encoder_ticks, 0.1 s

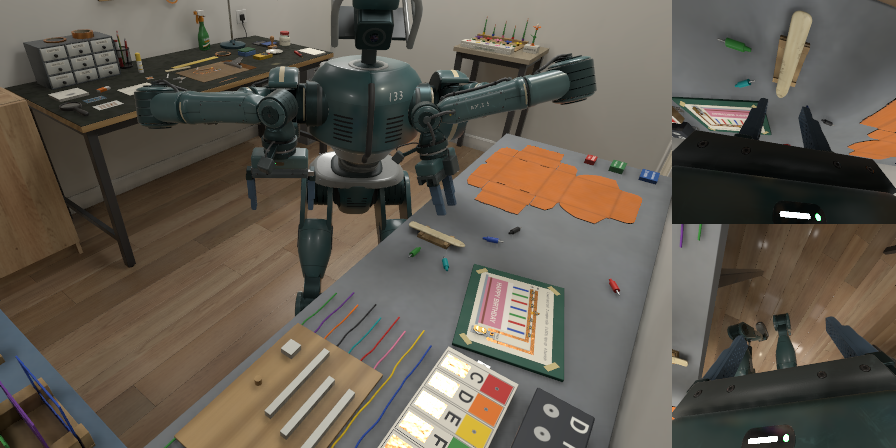R joints 106 55 -88 122 -74 98 -112, 363 -204 132, 0 0 -100, 0 -100 0, 110. L joints 123 35 -109 138 97 -92 -32, 319 169 101, 25 31 -92, -78 63 0, 45. Torso joints 265. Base. Camera 1166 -132 635, -82 5 -57, 4 100 3
3254,2676,1045,3439,1204,3160,777,110,3446,2448,813,3621,3149,1002,1686,45,265,0,0,2048

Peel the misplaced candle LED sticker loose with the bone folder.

3254,2676,1045,3439,1204,3159,777,110,3414,2435,773,3631,3092,1029,1716,45,265,0,0,2048
